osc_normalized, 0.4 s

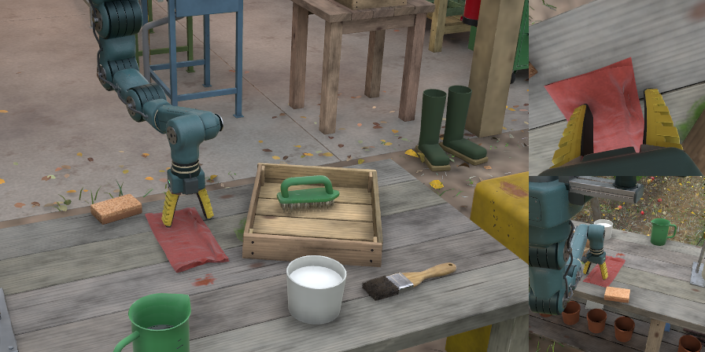R -36 435 7, -2 0 -100, -100 4 2, 79. Base. Camera 496 2033 983, -37 -81 -45, -91 41 2

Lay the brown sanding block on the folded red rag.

[0.046, 0.002, 0.249, 0.000, 0.000, 0.000, -0.69, 0.000, 0.000, 0.000]
